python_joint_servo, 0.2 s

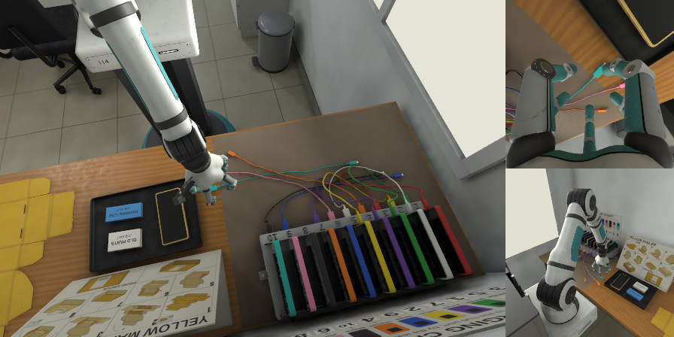R joints -20 36 111 7 30 -159, 527 189 894, 2 7 -100, -99 13 -1, 74, tips 0 -45 147, 42 -14 147, 27 36 146, -27 36 147, -43 -14 147. Torso joints 734. Base. Camera 798 265 1599, -38 6 -92, 19 98 -2
arm.servo_j([-0.352, 0.628, 1.941, 0.125, 0.529, -2.771])
arm.gripper.move(0.074)
arm.move_thumb(0.000, -0.045, 0.147)
arm.move_index(0.042, -0.014, 0.147)
arm.move_middle(0.027, 0.036, 0.146)
arm.move_ring(-0.027, 0.036, 0.147)
arm.move_little(-0.043, -0.014, 0.147)
torso.move(0.734)
base.move(0.000, 0.000, 0.000)

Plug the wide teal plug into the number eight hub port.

arm.servo_j([-0.309, 0.659, 1.937, 0.228, 0.539, -2.813])
arm.move_index(0.043, -0.014, 0.147)
